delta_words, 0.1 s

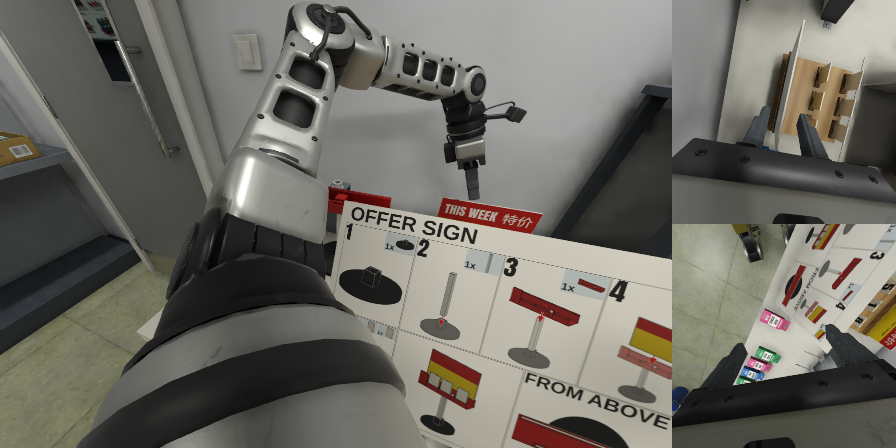R 339 79 43, 0 100 0, -33 0 94, 110. L 306 241 470, 34 93 -14, -36 0 -93, 38. Base. Head 71 36. Camera 433, 0 58 81, 100 0 0

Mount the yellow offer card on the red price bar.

R right 0 L right 5 down 11 near 2 tipaway 0 B500500500
